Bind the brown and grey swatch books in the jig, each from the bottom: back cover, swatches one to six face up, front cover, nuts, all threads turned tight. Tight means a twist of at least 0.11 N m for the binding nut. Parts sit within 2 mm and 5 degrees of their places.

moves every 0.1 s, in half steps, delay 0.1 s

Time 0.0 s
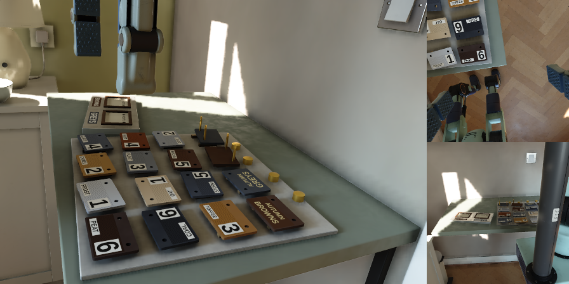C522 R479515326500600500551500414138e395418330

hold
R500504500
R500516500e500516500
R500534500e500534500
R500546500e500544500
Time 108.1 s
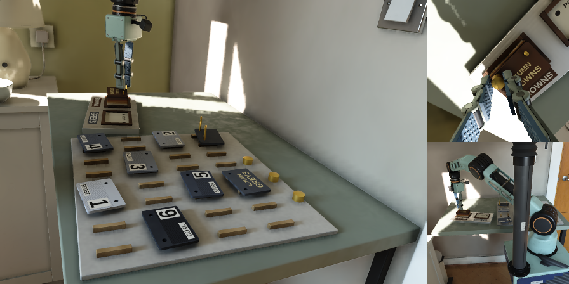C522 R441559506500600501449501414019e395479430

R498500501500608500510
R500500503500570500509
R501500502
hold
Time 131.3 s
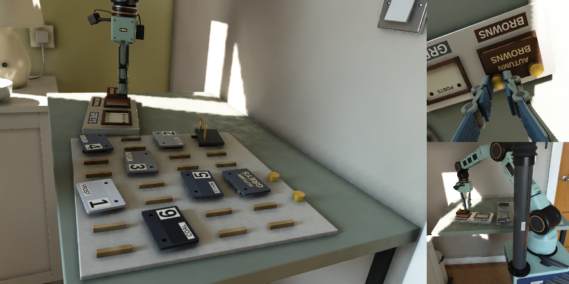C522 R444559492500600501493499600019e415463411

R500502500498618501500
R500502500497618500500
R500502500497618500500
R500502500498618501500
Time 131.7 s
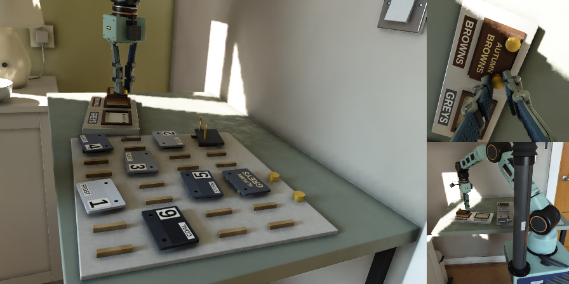C522 R444559492500600501574500567019e410463414

R500502500500620500500
R500502500498618501500
R500502500498620501500e473510515
R500502500498620501500
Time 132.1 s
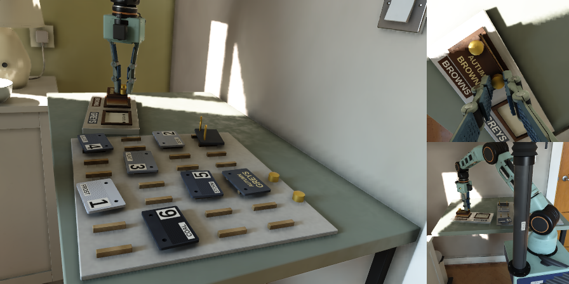C522 R444559492500600501596501473019e403465417

R500502500498618501500
R500502500498618501500
R500502500498618501500
R500502500497620500500e470510515
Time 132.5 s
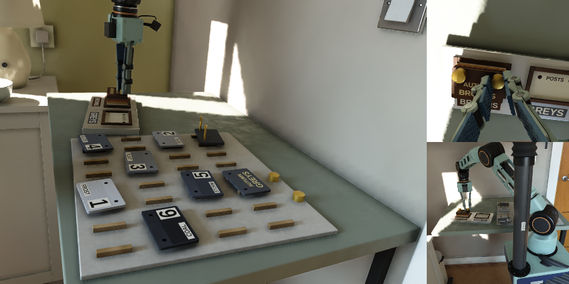C522 R444559492499600500550501413019e400466418

R499502498497618500500
R499502498499618498500
R499502498500618500500
R500502500498620501500e473518515
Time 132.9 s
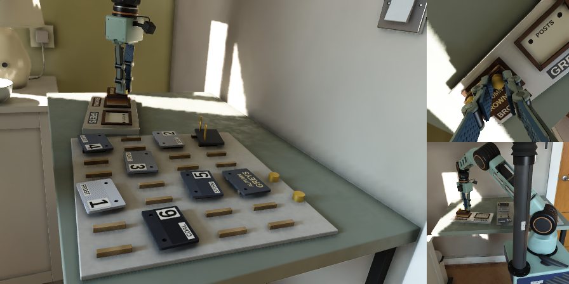C522 R444559491500600501452501412019e393468422

R500502500498618501510
R500502500497586500509
R500502500499538498500
hold
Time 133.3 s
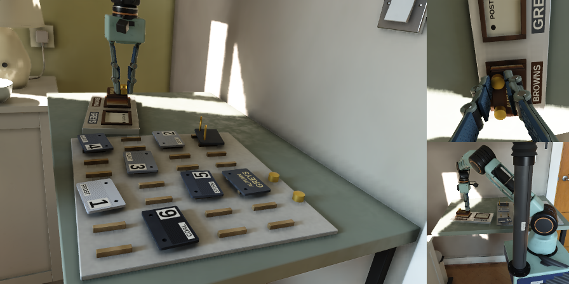C522 R444559491500600500406500466029e389471424

R500500500500500500500
R500500500500468500500
R500498500500420500500
R502498499500390500500
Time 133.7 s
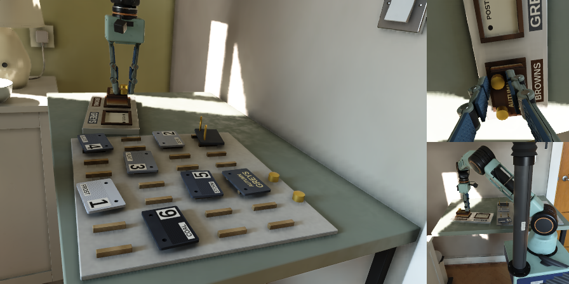C522 R444560491500600500409500458029e390471424

R501498502502382499500
R501500502502382499500e519490489
R500500500500380500500
R500500500500382500500
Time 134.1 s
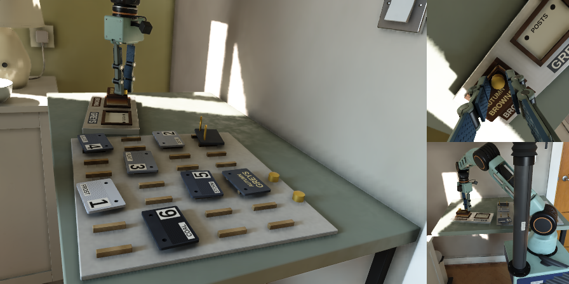C522 R444559491500600500472500404029e395468421

R501500502503382500500
R500498500503382500500
R500500500500382500500
R498500501499382498500e518496493
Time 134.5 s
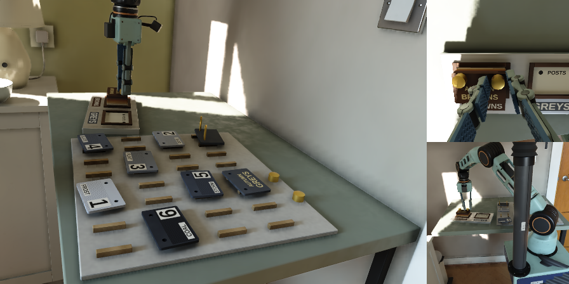C522 R444559492500600501558501418029e401465418

R498500501502382499500
R498500501500382500500
R502500499500382500500
R500502500500380500500
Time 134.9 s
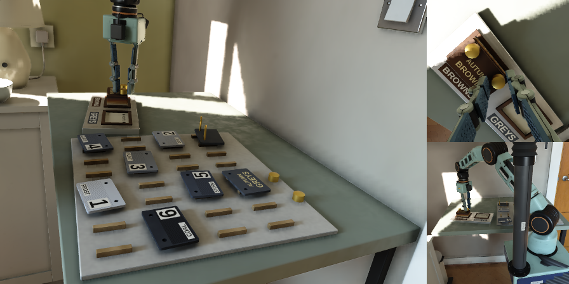C522 R444559492500600500600500494029e405464416

R499500498502382499500e518496490
R497500500500382500500
R497498500500382500500
R502500499500382500500
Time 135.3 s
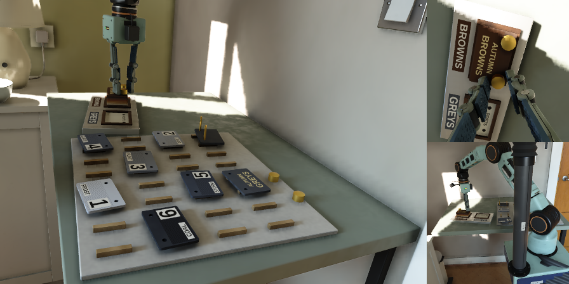C522 R444559492500600500558500582029e412464413

R502500499500382500500
R500500500500380500500
R500500500500382500500e519500492
R499500498500382500500
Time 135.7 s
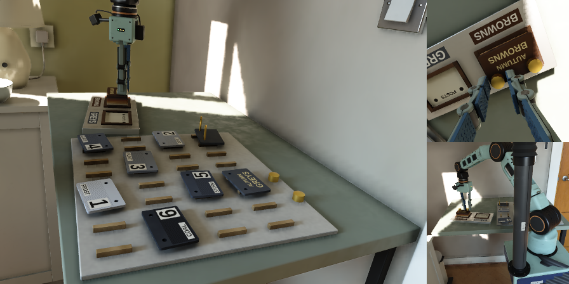C522 R444559492500600500483500599029e416464411

R499500498500382500486
R502500499500412500500
R500500500501458502500
hold
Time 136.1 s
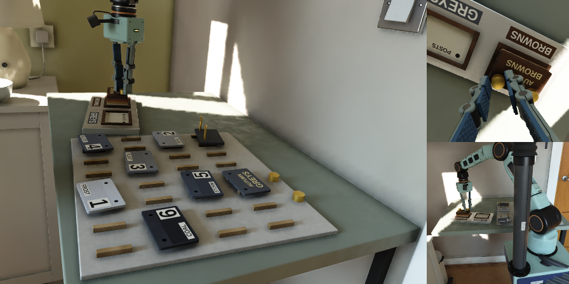C522 R444559491500600500415500553020e421464409

R498502501500502500500
R498502501500532500493
R498502501500580500504
R498502501500610500500e472496510
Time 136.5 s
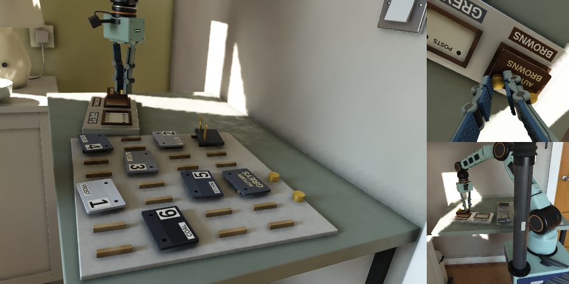C522 R444559491500600500420500560020e420464410

R498502501500618500500
R498502501500618500500
R501502502500620500500
R501502502500618500500
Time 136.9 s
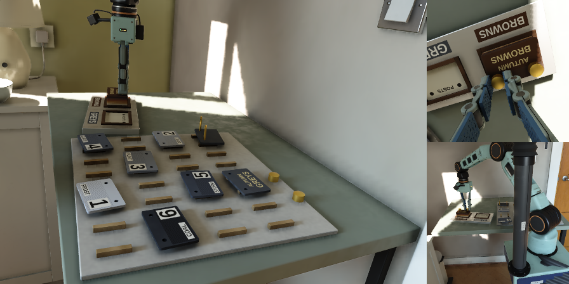C522 R444559492500600500505500600020e414463412

R501502502500618500500
R501502502498620501500e472504513
R501502502498618501500
R500502500500620500500
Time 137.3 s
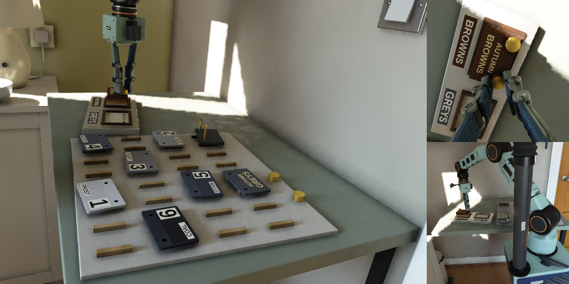C522 R444559492500600500581500559020e408464415

R500502500500618500500
R500502500498618501500
R500502500498620501500
R500502500498620501500e472508513
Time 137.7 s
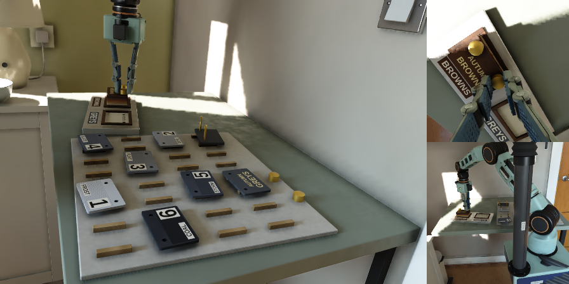C522 R444559492500600500599500485020e405464416

R500502500500620500500
R500504500500620500500
R500504500498620501500
R500504500498618501500
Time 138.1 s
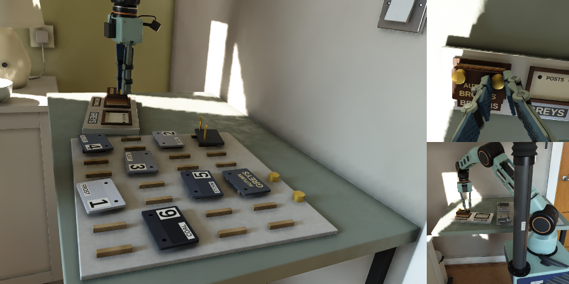C522 R444559492500600501549500413020e399466419

R500504500498618501500e472512513
R500504500500618500500
R500504500497618500500
R500504500498616501500
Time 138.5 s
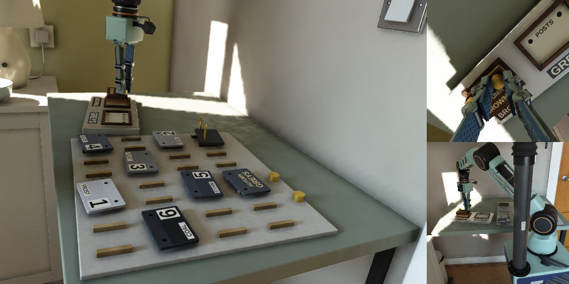C522 R444559491500600501452501412020e393469422

R500504500498618501510
R498504501499586498509
R500502500499538498500
R500498500500510500500
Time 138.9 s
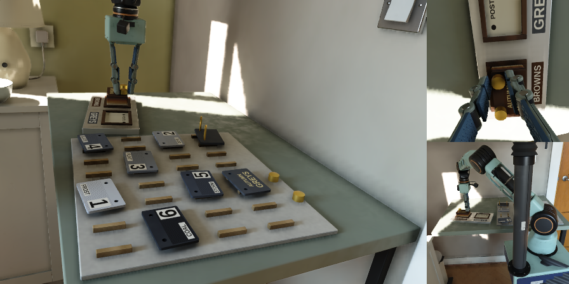C522 R444560491500600500407500463029e390471424

hold
hold
R500500500500490500500e497504503
R502500499500450500500
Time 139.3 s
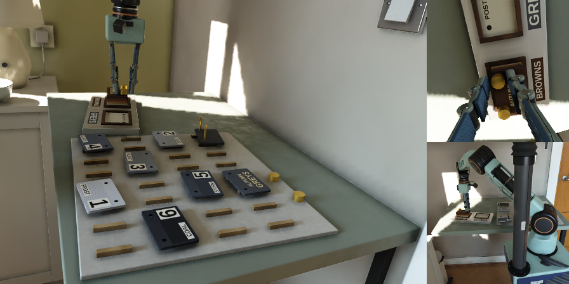C522 R444560491500600500406500467029e390471424

R499500498500406500500
R500498500502384499500
R500498500502382499500
R500500500502380499500
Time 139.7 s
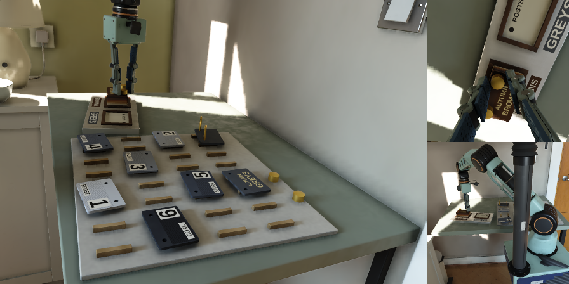C522 R444559491500600500440500420029e393469422

R501500502500380500500e522492489
R501500502500382500500
R500500503500382500500
R500498500503382500500
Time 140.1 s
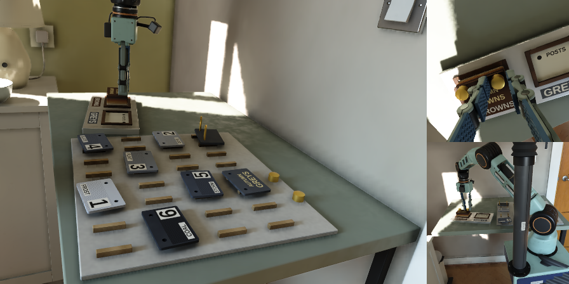C522 R444560492500600500526500403029e398467419

R500500500503382500500
R500500500500380500500e519496492
R498500501499380498500
R498500501500382500500
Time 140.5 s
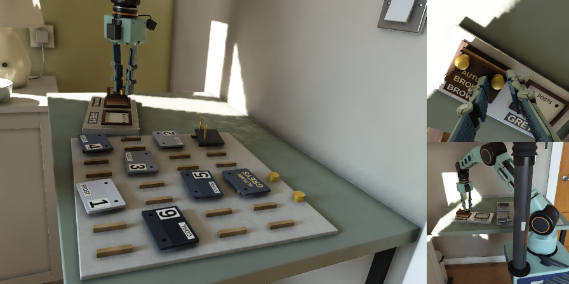C522 R445559492500600500592500460029e403465417

R500500500502382499500
R500500500502380499500
R499500498500382500500
R500500500500380500500
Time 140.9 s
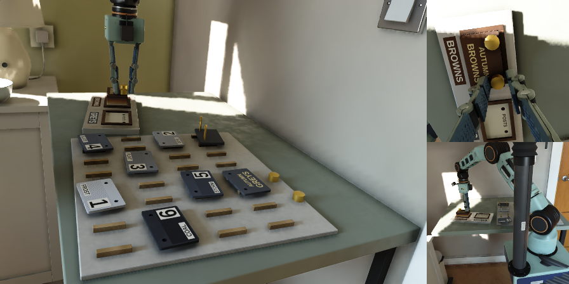C522 R444559492500600500589499546029e408464414

R499500498500380500500e519500492
R499500498500382500500
R499500498500382500500
R502500499500382500500
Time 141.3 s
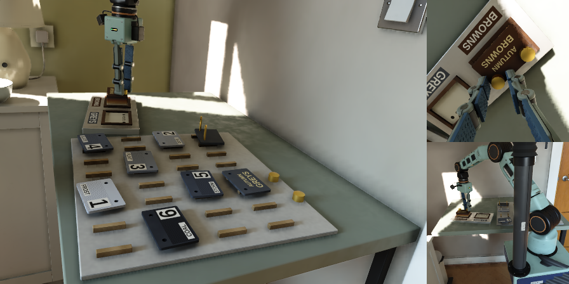C522 R444559492500600500507500600029e415464412

R500500500500382500500
R500500500500382500500
R500500500500388500486e518500493
R500500500500430500500
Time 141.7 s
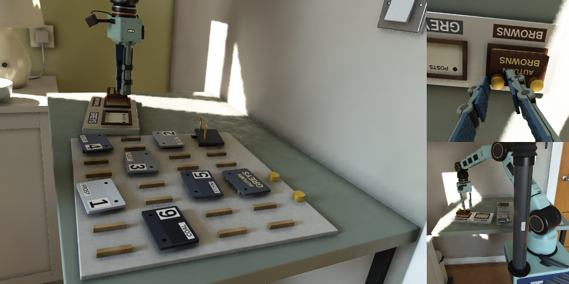C522 R444559492500600500435500576029e419464410

R500502500500476500500
hold
R500502500500508500500
R500502500500550500494
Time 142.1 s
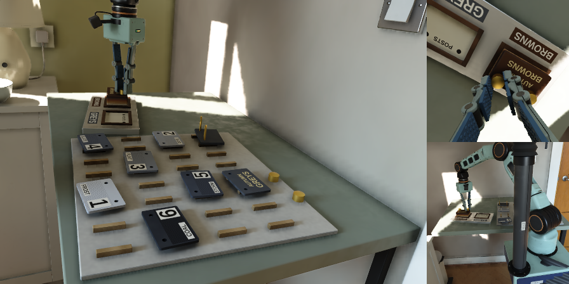C522 R444559492500600500415500553020e420464410

R500502500500596500500
R500502500500616500500
R500502500500620500500
R500502500500618500500
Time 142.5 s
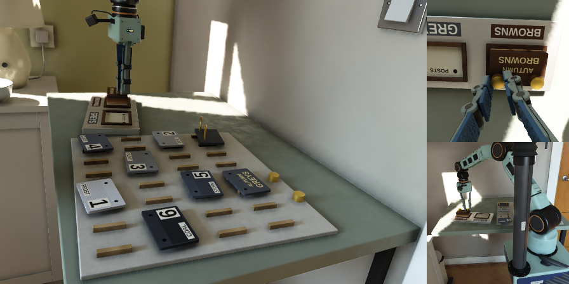C522 R444559492500600500459500591020e417464411

R500502500500618500500e471500512
R500502500498618501500
R501502502498618501500
R501502502500618500500
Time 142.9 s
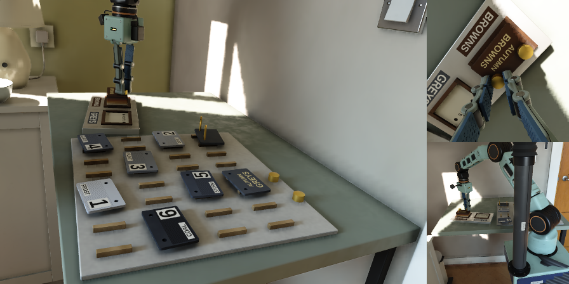C522 R444559492500600501546500589020e412463413

R500502500499620498500
R500502500498620501500
R501502502498620501500e472506513
R500502500500618500500
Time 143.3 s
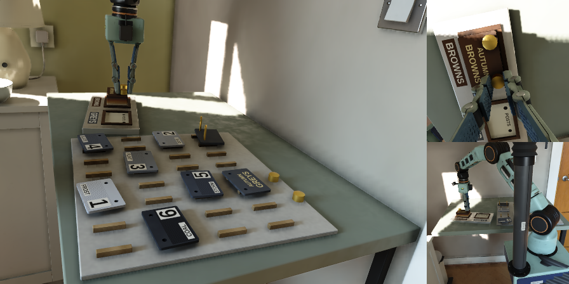C522 R444559492499600501600500508020e406464416

R500502500499618498500
R500502500498620501500
R500502500498618501500
R500502500500618500500e472510513
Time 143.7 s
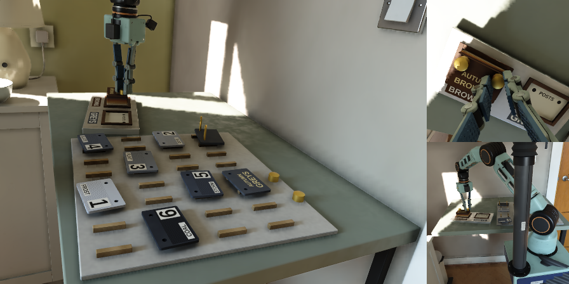C522 R444559492500600500577500436020e402465418

R500502500500618500500
R500502500498620501500
R500502500498620501500
R499502498498618501500
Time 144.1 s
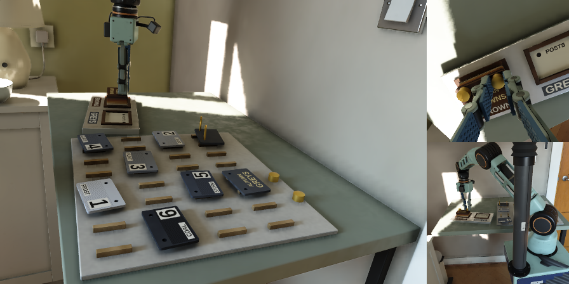C522 R444559492500600500497500400020e396467420

R499502498498620501500e470514515
R499502498497618500500
R499502498497612500510
R499502498498568501509
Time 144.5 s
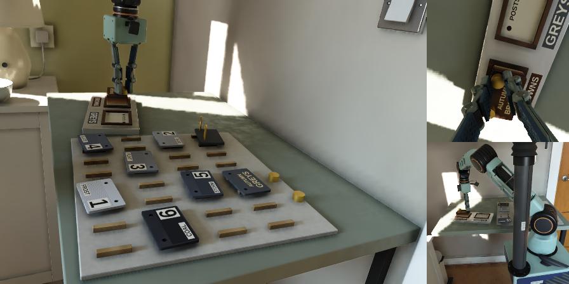C522 R444559491500600501414500449020e390471424

R500502500500524500500
R503500500
R502498499499490498500
R502498499500448500500
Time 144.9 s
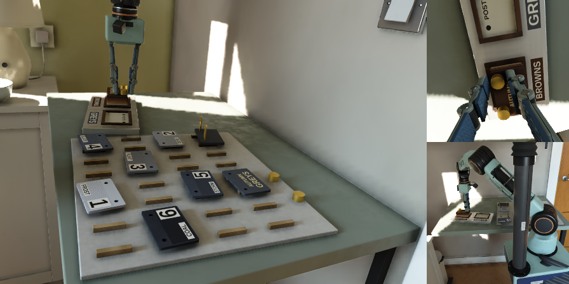C522 R444560491500600501405500467029e389471424

R500500500500406500500
R500500500502386499500
R500498503502382499500e519488489
R500498500502380499500
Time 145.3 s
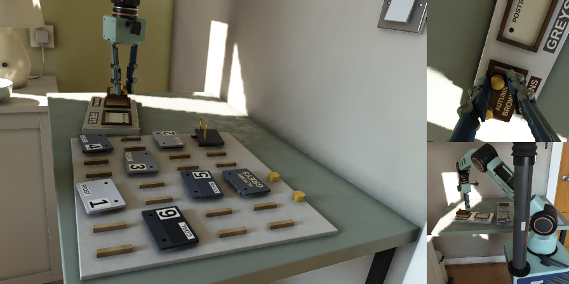C522 R444560491500600500450500414029e394468421

R501500502500382500500
R501500502500382500500
R500500503502380499500
R498498501502380499500
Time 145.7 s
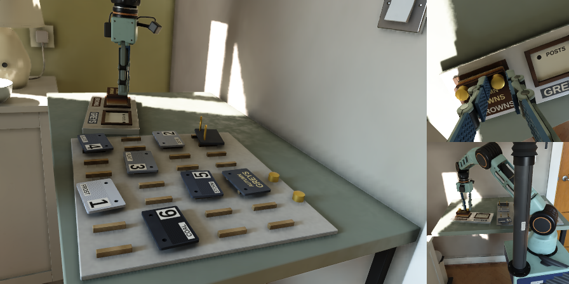C522 R444560492500600500536500407029e400466418

R499500498500382500500e519496492
R500500500500382500500
R498500501500382500500
R500500500500380500500
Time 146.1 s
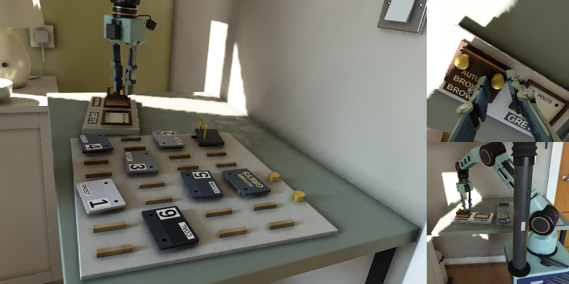C522 R444559492500600500591500460029e403465417

R500502500500380500500
R500500500502382499500
R500500500502384499500
R499500498500382500500e519498492
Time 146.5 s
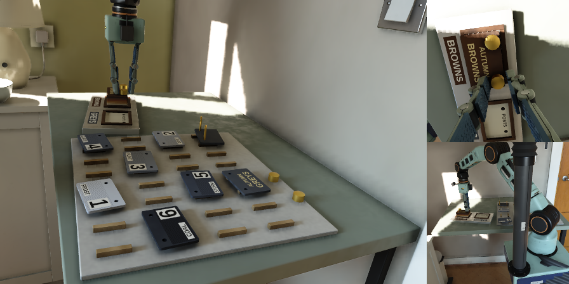C522 R444559492500600500583499556029e410464414

R500500500500380500500
R500500500500382500500
R500498500500380500500
R499500498500382500500
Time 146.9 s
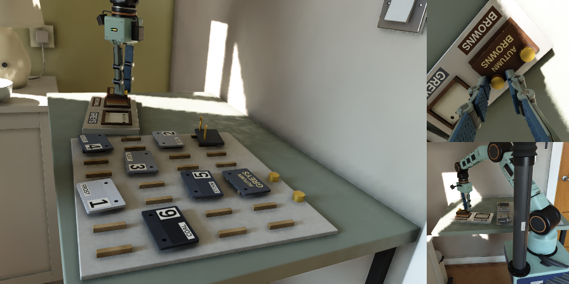C522 R444559492500600500507500600029e415464412

R499500498500382500500
R502500499500382500500e518500493
R500500500500390500486
R500502500500430500500
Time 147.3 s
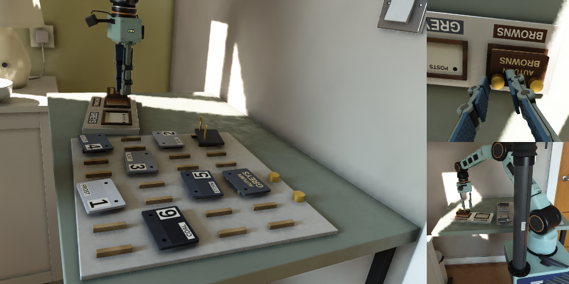C522 R444559492500600500435500576029e419464410

hold
hold
hold
R500500500500500500494
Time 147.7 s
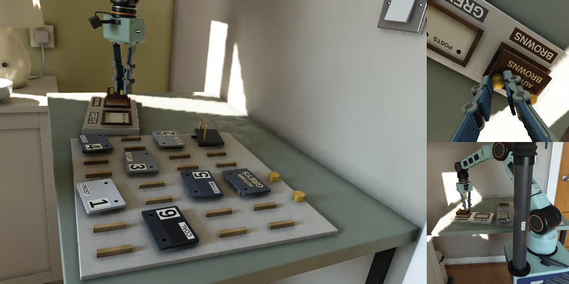C522 R444559492500600500415500552020e420464410

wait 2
R500500500500550500500
R500502500500600500500
R500502500500618500500
R500502500500618500500
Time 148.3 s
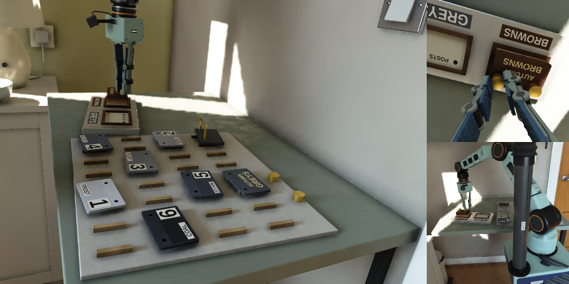C522 R444559492500600500440500580020e418464411

R500502500500616500500
R500502500500618500500
R500502500500618500500e471502512
R500502500498620501500
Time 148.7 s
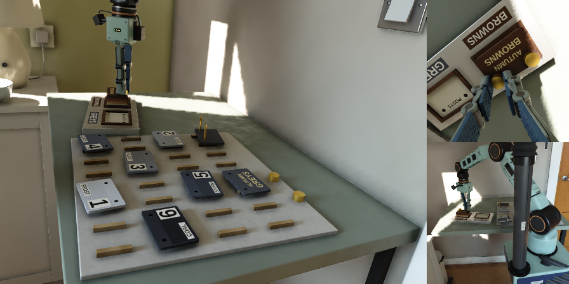C522 R444559492500600501524499597020e414463412

R500502500498620501500
R500502500498618501500
R500502500498618501500
R500500500498618501500
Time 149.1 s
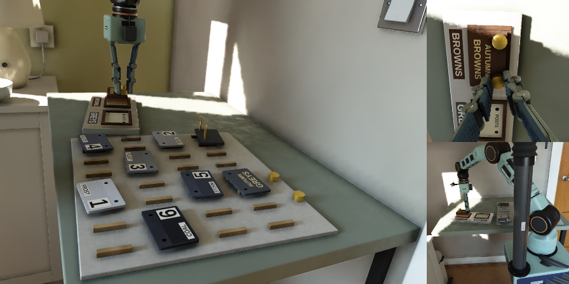C522 R444559492500600501595500531020e407464415

R500500500498618501500e470506515
R500500500498618501500
R499500498499620498500
R499500498500618500500
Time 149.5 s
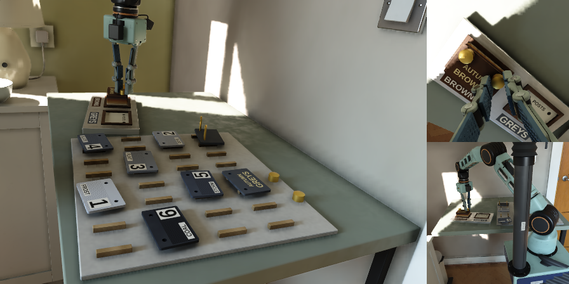C522 R444559492500600500583500444020e401465418

R500502497498616501500
R500502500498618501500
R499502498498620501500e473512515
R499500498498620501500
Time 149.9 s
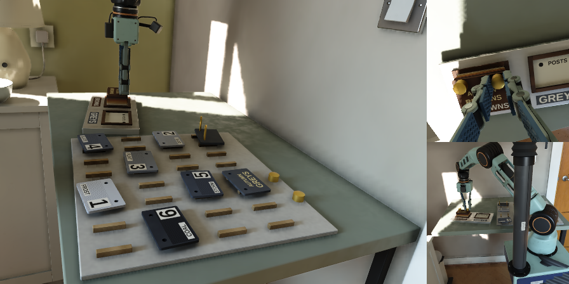C522 R444559492500600501508501400020e396467420

R499500498498618501500
R499500498498618501500
R499500498497618500500
R499500498497612500510e473518518
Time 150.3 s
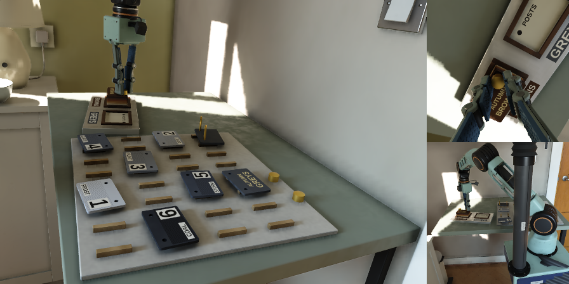C522 R444559491500600501428501431020e391469423

R499500498498570501509
hold
hold
R500500500500492500500
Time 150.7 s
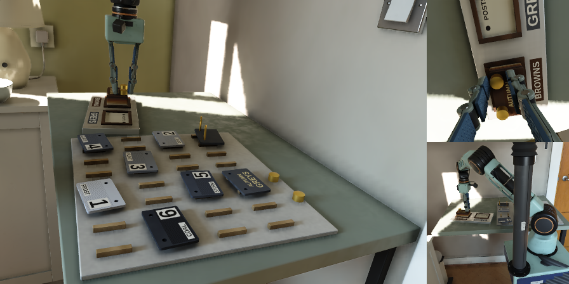C522 R444559491500600501406500467029e389471424

R500500500500450500500
R503500500502404499500
R501500502502386499500
R500498500502382499500
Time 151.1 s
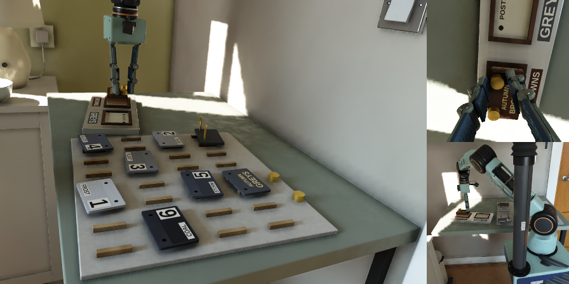C522 R444560491500600500432500427029e393469422

R500498500502382499500e519490489
R501498502502382499500
R500500503502380499500
R501500502500382500500
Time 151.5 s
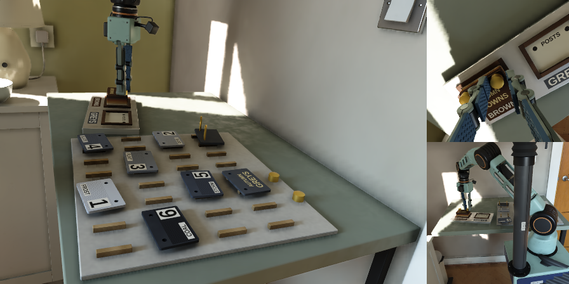C522 R444559491500600500515500401029e398466419

R500500500500382500500
R498500501500380500500
R499500498502382499500e518492490
R500500500502382499500
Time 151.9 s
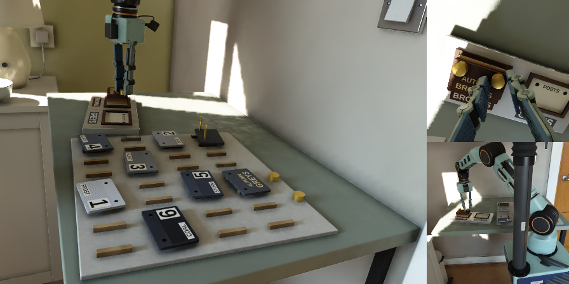C522 R444559492500600500586500450029e403465417

R498500501500380500500
R500500500500382500500
R500500500500382500500
R499500498500382500500
